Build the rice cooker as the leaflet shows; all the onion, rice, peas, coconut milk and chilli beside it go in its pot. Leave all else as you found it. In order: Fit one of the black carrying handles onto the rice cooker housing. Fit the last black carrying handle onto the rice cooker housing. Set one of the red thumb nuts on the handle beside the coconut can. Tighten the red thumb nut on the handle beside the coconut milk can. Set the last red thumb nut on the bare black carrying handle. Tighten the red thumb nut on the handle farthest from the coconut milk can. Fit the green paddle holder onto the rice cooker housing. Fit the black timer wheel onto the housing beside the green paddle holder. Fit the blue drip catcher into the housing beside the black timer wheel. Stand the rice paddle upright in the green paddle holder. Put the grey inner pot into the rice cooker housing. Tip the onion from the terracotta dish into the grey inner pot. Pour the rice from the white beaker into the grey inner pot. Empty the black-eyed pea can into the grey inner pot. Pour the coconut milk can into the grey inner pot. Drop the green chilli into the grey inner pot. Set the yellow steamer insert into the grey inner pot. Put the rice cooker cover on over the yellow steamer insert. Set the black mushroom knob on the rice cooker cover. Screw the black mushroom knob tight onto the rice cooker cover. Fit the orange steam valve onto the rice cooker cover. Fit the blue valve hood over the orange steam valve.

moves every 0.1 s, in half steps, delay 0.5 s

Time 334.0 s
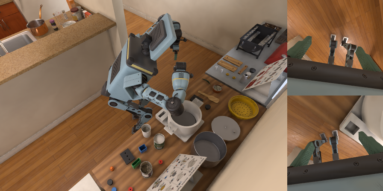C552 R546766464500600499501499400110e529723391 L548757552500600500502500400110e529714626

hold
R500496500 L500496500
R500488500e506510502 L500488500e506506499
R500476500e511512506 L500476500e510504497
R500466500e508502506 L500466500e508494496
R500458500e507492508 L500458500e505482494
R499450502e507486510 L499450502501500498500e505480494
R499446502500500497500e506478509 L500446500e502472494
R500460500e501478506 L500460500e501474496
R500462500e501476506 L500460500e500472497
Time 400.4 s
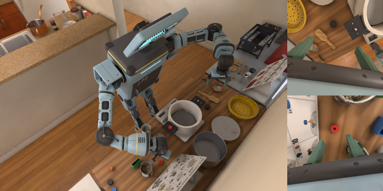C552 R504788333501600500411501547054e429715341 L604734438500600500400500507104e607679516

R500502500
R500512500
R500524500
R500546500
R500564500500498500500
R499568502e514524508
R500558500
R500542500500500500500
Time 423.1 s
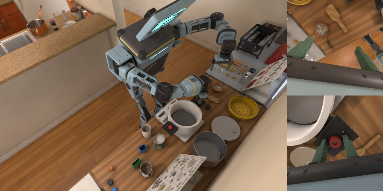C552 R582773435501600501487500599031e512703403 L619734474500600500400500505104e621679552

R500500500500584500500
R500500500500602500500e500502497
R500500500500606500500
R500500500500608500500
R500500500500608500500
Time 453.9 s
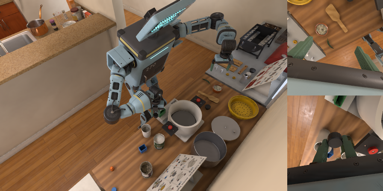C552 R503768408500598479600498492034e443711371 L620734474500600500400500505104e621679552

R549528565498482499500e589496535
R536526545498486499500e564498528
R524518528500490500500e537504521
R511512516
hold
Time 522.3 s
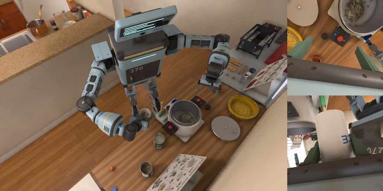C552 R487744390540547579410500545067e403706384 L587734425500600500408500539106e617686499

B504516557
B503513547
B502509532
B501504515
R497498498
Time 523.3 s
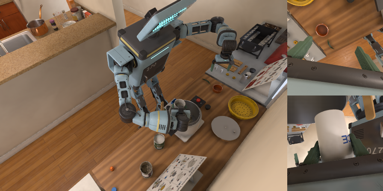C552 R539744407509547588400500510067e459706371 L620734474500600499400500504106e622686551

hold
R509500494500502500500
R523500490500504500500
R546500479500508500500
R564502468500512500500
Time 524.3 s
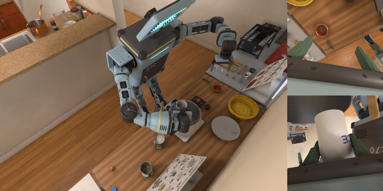C552 R545744403513547588401500515067e466707373 L620734473500600500400500505106e622686551

R534518481459508461500
R513514490452504454500
R502508497451502453500
R497506500451500455500e419492471
R496506502453500457500
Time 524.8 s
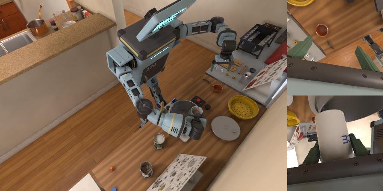C552 R569749391529551581405507529067e484707380 L620734473500600500400500505106e622686551

R494506505454500458500
R492506507454500458500
R492504507456500459500
R492502507459500464500e456492495
R491500508464500468500e466488495
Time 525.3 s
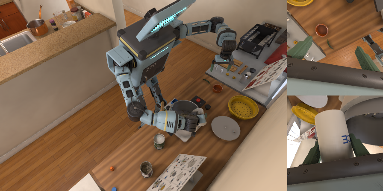C552 R572752389552564557416551519067e469706373 L620734473500600500400500505106e622686551

R493496510467500470500
R492498511472500474500
R490494513474498475500e466548512
R489496514472498474500
R489496512472500474500
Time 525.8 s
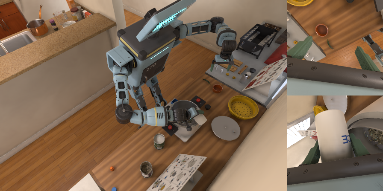C552 R570753391575558530442581491067e453706370 L620734473500600500400500505106e622686551

R490492510474500475500
R490490510475500476500
R488490509476502479500
R487488510477502480500
R488484513477500477500
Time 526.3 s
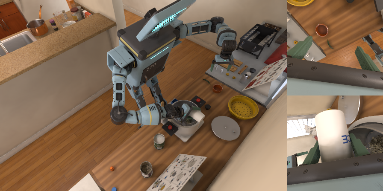C552 R567752395588544517463587467067e444714372 L620734473500600500400500505106e622686551

R489482514477500477500
R489478514477500480500
R488474513477500480497
R488470513478500479497
R486470515478500479497
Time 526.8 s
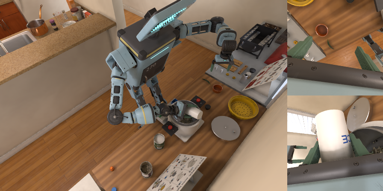C552 R564749398596526508482582446067e435732381 L620734473500600500400500505106e622686551

R489472512480500483497
R493478510485500486497
R496488505492500491497
R499496502498500496497
R500500500500500500497
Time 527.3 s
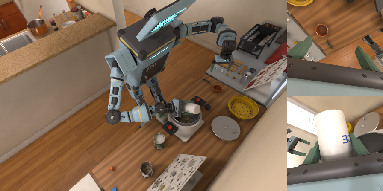C552 R561743401599510505496572430067e430740388 L620734473500600500400500505106e622686551

R500500500500500500497
hold
R500500500500500500497
hold
hold
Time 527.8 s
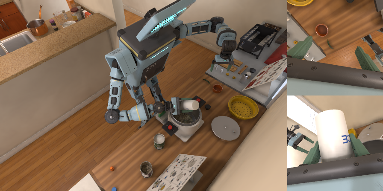C552 R559739404600500504503563423066e428744392 L620734473500600500400500505106e622686551

hold
R504506495506500505500
R509514492513500512500
R515524484525500524500
R521534478536500535500
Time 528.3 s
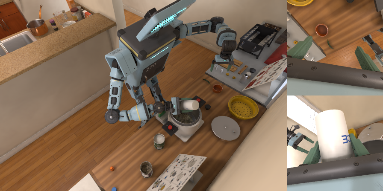C552 R559739404600500504503563423066e428744392 L620734473500600500400500505106e622686551

R525542474544500541500e543418437
R526546472547500543500e550406437
R521534476543500540500
R514520481536500535500
R512514487531500531500
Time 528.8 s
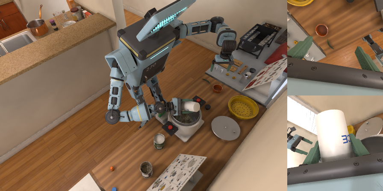C552 R561742402599509505497571430066e430740388 L620734473500600500400500505106e622686551

R510510490531500529500e545410474
R503502490531500526500e534422481
R495496486527500523500e516458492
R490496493526500522497e503496500
R488490496527500521500
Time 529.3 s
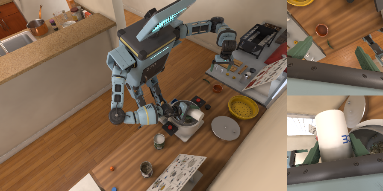C552 R567751395590542515465587464066e445713372 L620734473500600500400500505106e622686551

R460482497532500521500
R424468498537502521500
R400468500540504520500
R393476499540504520500
R393486499539504522500
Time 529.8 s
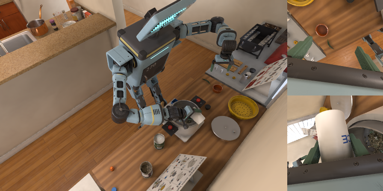C552 R567752392579555528446583487066e449704370 L620734473500600500400500505106e622686551

R393496499537504523500
R391508498536502525500e426488519
R391518498535502527500
R394528498534504528500
R397538497534504528500
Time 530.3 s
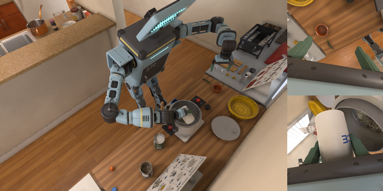C552 R547746391570557543432573513066e433703371 L619734473500600500400500505106e622686551

R400548497531502529500
R407556497528500526500
R416566499525500524500
R426576499522502521500
R437586497517502520500
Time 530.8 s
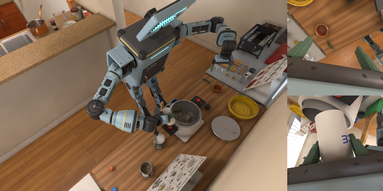C552 R515749390557555561418544538066e411701377 L620734473500600500400500505106e622686551

R444592498514500518500e514524498
R453588499512500514500e518526496
R461582498509500512500e521530496
R476572502503500510500e521530496
R489562502498500506500e520524497
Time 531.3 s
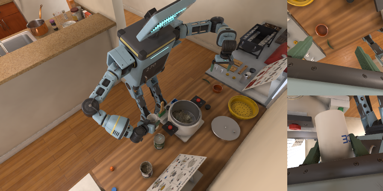C552 R494764390548550572413517546066e406703380 L620734473500600500400500505106e622686551

R497548500496500502500
R500534500496500502500
R500524500
R500518500
R500512500
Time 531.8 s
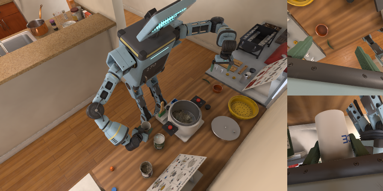C552 R482788390541549577412501547066e412712379 L620734473500600500400500505106e622686550

hold
hold
hold
R500504500500500500526
R498500499
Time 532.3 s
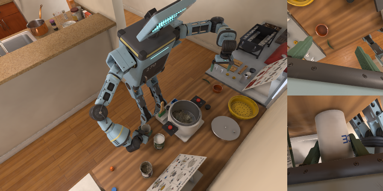C552 R482796390541550576412501547066e414715379 L620734473500600500400500505106e622686551

R498494493
R494482485
R485468471
R477456457
R474448448
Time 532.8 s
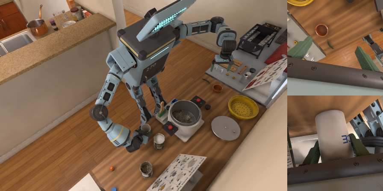C552 R482796390541550576412501547082e414715379 L620734473500600500400500505106e622686550

R473446447500498500518
R477450447493492500500
R483458450482482497500
R495474456469466491500
R506488462456452489500
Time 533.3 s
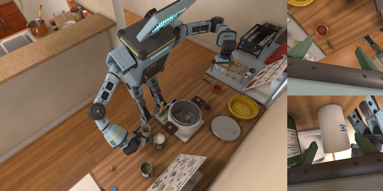C552 R477787381541551576412501547092e411710379 L620734473500600500400500505106e622686551

R514496465450442490500e528478483
R515498464449438491500
R515496461452434494500
R513496462458432496500
R513494460464430501500
